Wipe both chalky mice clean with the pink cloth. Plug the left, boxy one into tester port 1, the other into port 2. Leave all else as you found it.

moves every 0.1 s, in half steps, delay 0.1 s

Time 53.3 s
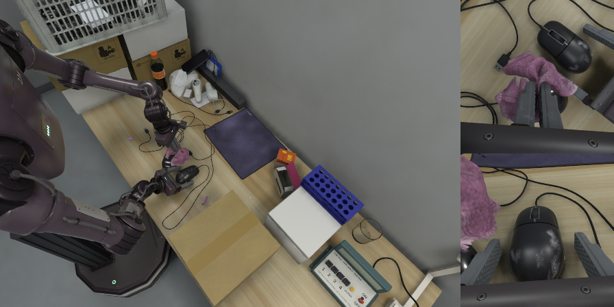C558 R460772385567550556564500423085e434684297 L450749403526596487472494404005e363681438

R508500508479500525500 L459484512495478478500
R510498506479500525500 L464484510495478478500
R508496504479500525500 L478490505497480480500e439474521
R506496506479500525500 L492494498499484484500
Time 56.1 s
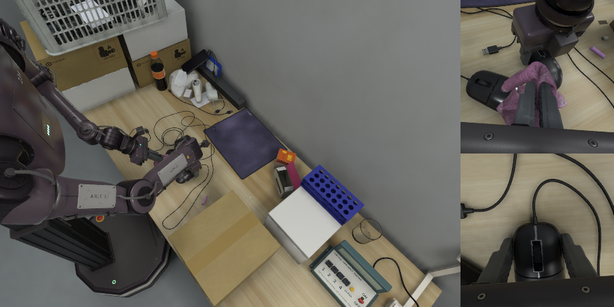C558 R466774390504600503564500423053e440677318 L438746389571570503517487402005e330681434

R498498498
hold
hold
hold
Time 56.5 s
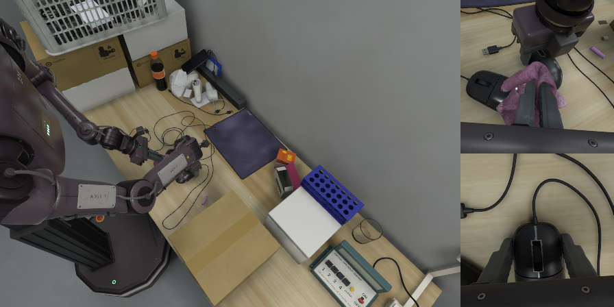C558 R466774390504600503564500423053e440677318 L438746389571570503517487402005e330681434

hold
hold
hold
hold
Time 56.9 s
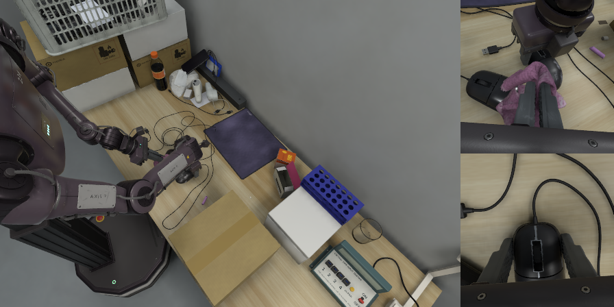C558 R466774390504600503564500423053e440677318 L438746389571570503517487402005e330681434

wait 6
L533522481500488504500
L563548467498476510500
L570556459498474512500
L562556465498478512500e577534423
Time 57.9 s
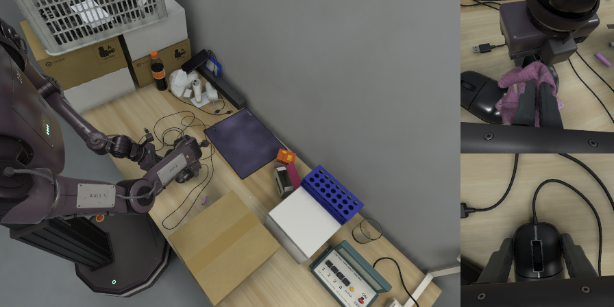C558 R466774390504600503564500423053e440677318 L449755383566574512531487406005e340689420

L539558480498486508500e556518450
L520552497500494502500
L525526521504500494500
L534500537508500488500
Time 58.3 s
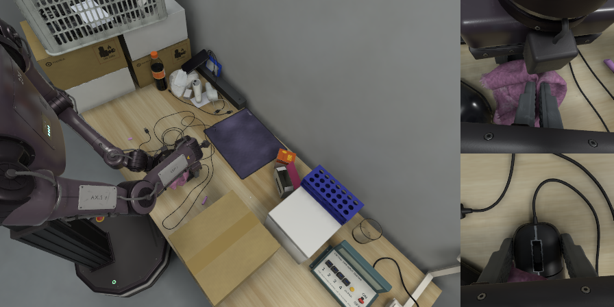C558 R466774390504600503564500423054e440677318 L456764381563576516537488408005e349692413

L510504544513500487500
L475514533510500490500
L454520502498500506500
L453524470487500519500
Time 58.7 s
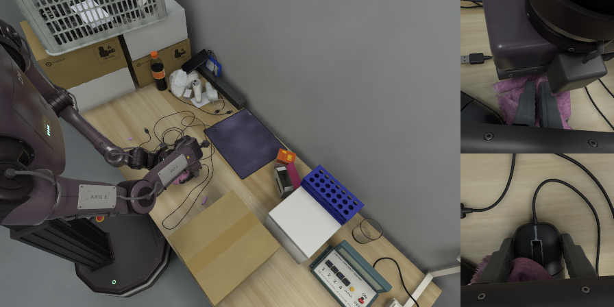C558 R466774390504600503564500423053e440677318 L456764388568570519537489408005e347691415

L468526449489502518500
L490522444496502510500
R498498500500500500500 L522508457e533506475
L547494484502500500500
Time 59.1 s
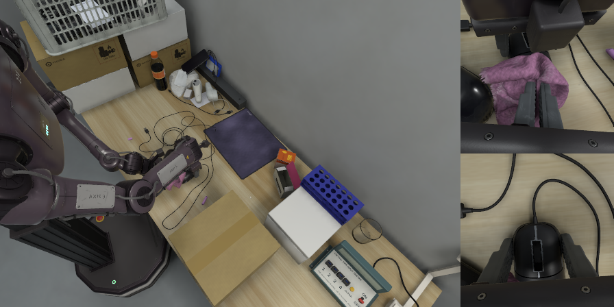C558 R466774390504600504564500423053e440677318 L452767378563576515537487408005e347692411

R496498500 L559488514510500488500
L559490530517500479500
L537502518515500487500
L520514491
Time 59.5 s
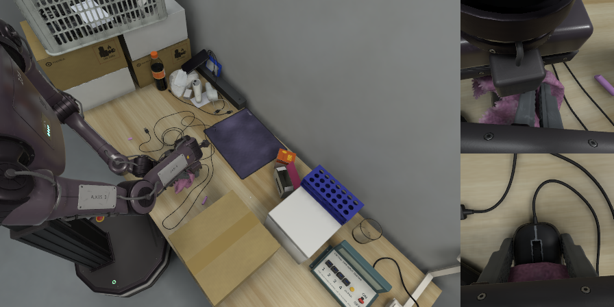C558 R466774390504600504564500423053e440677318 L464764380570569521536491407005e355693409

L513528477496500506500
L507538474490500512500
L481528473487500513500
L453512472489500514500
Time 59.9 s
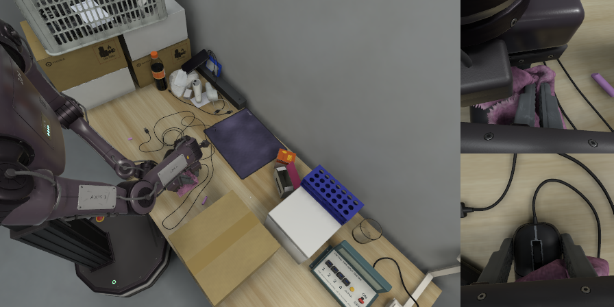C558 R466774390504600503564500423053e440677318 L466771374565574517537489408005e360693402

L429506481494500508500e459502514
L424502495
L435502515
L455500534
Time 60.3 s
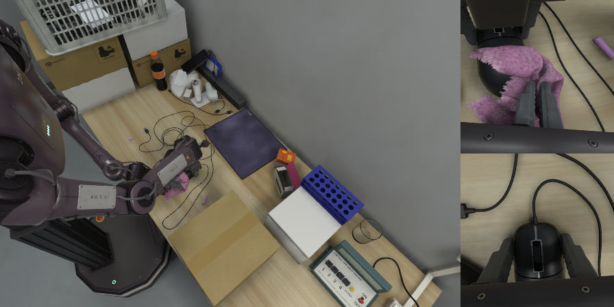C558 R466774391504600504564500423053e439677318 L453771371563576514537487408005e352693405

L472500545
L486500551
L502492560
L519482567
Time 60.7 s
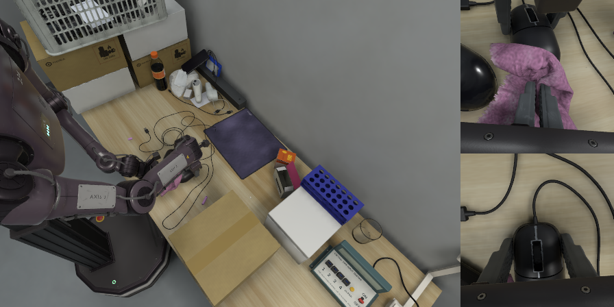C558 R467774391505600504564500423053e440677318 L446771380562577514537487408005e344692412

L536478556
L540482540
L527488519e517498513
L512494504
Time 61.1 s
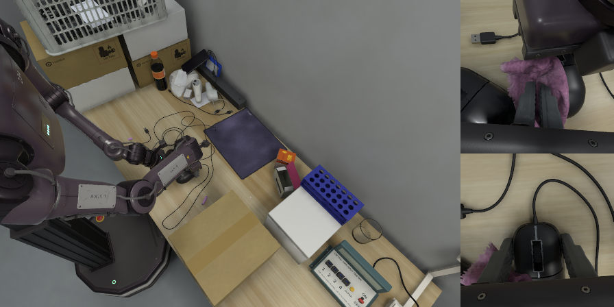C558 R466774390504600503564500423053e440677318 L453767391562577515537488408005e345690418

hold
hold
L492462492
R496498500500500500532 L481426487
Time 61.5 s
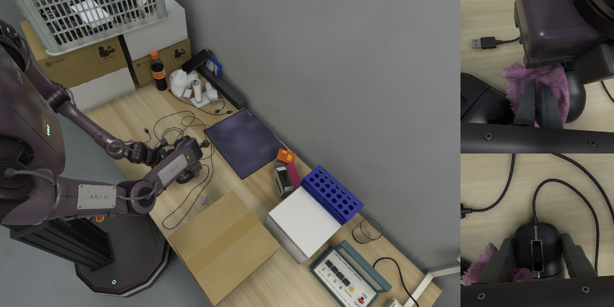C558 R466774390504600503564500423053e440677318 L453764390563576515537488408005e344690419

L475412487
L474418489
L484450491
R498496500
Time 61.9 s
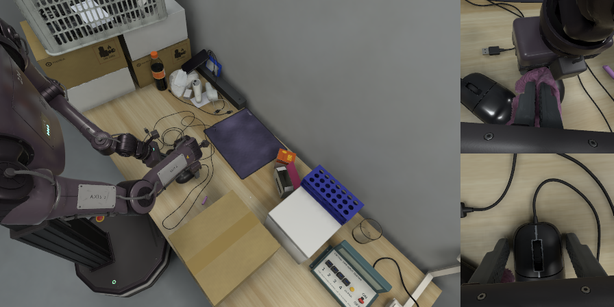C558 R466774390504600503564500423080e440677318 L448748388563577515537487408005e339688423

R500478500
R500460498 L500498500
R498452496
R498454496
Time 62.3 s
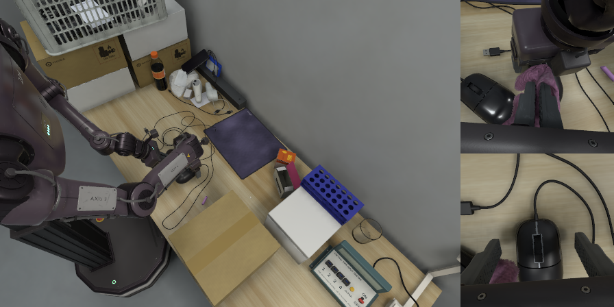C558 R466767390504600503564500423085e441677316 L448748388563576515537488408005e340688423

R498472498
hold
R500498500
hold
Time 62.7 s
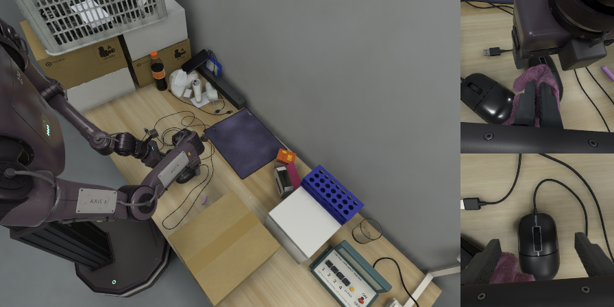C558 R466764390504600503564500423085e441677315 L448748388563576515537488408005e340688423

hold
hold
hold
hold
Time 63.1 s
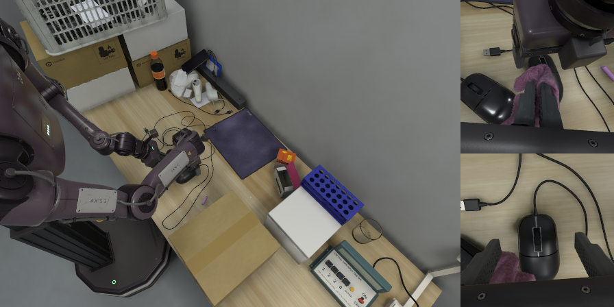C558 R466764390504600503564500423085e441677315 L448748388563576515537488408005e340688423

hold
hold
L489474526498488508500e502496512
L476454555495478516500
L463460577495478518500
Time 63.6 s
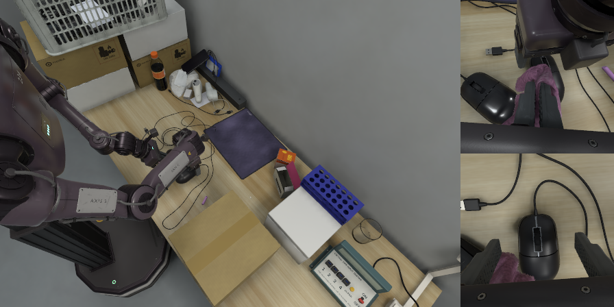C558 R466764390504600503564500423085e441677315 L446744392559579518543488411005e339687426

R498496498502500500490 L452478586495480514500
R496482498516500501500 L446488588498484512500
R494464496530500501480 L442494586498486510500
R497446486536500501500 L442500584498486510500
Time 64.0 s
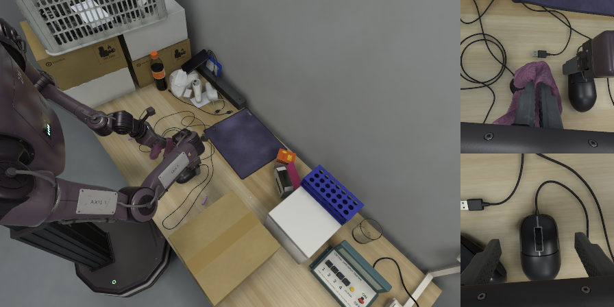C558 R466762391504600508564504423080e441678311 L438740409548585522555490417005e329684428

R503432480536502503489 L444502584498486510500
R507420476536502503500 L444504584498488508500
R509412476536500501490 L442508586500488508500
R509408472536500501500e487494415 L440510588500488508500
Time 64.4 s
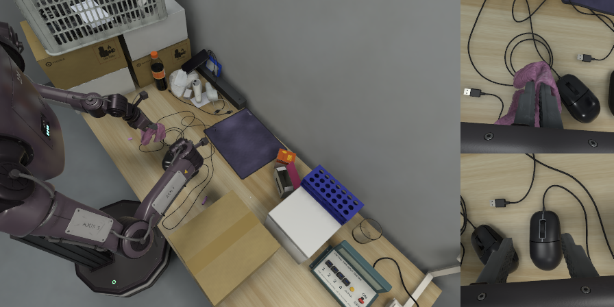C558 R466748387503594534563525427055e441679290 L425741427540588524563492423005e314680419

R511406470536500503490e483490419 L440510588498488508500
R513406469536500503500e483484423 L438510586498488508500
R517408469536500503493 L440512584500488510500
R517416473536500503500 L438514584498488510500
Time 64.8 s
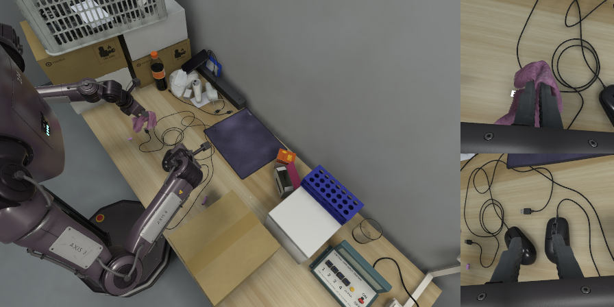C558 R469725380501579561563547438029e437676268 L410744449532591526570496429005e311681401

R515424477538500502500 L438514584498486510500e531518479
R515438481538502502500 L437516581498486510500e528516497
R515452485536502503500 L437516581498486510500
R512470491536500503500 L435518579498484510500
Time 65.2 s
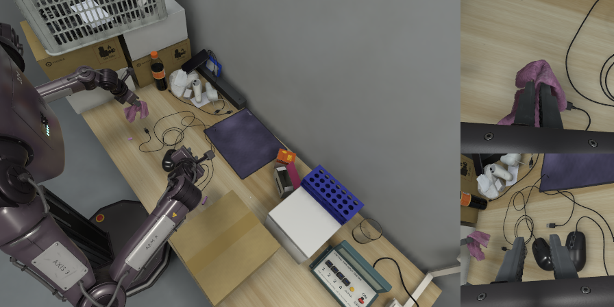C558 R473710375500560580561563452028e431672256 L397747467522594526577500437005e318685399

R510486494534500501500 L433520575498482512500
R506496496522502501500 L435520565495480516500
L442518550495478518500
R500500500 L465510527498484512500
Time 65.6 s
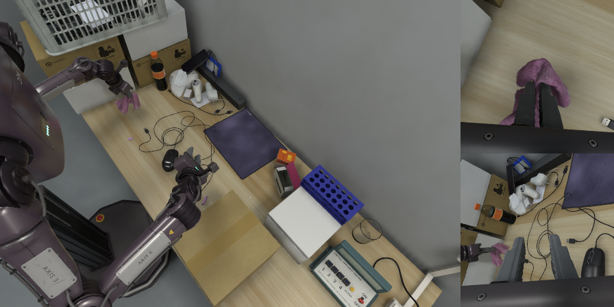C558 R475707374500544590560572465028e426673254 L385752481511596526584505446005e322687402

L488502507
hold
hold
hold
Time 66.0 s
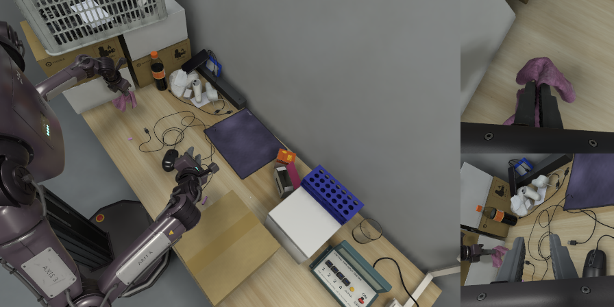C558 R475707374500543590560572466028e426673254 L380753484504597525587509452005e323688404

hold
hold
hold
hold
